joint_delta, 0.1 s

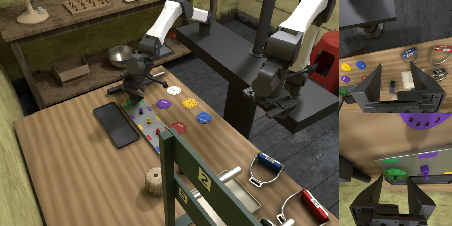R joints 29 63 52 36 116 40, 597 -62 39, 58 -18 -80, 30 95 1, 64. L joints -22 7 98 77 90 -25, 289 414 210, -4 -1 -100, 5 100 -2, 75. Camera 901 828 823, -35 -64 -68, -87 50 -3

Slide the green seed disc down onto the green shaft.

R500500499502500500511 L505499505490498512500
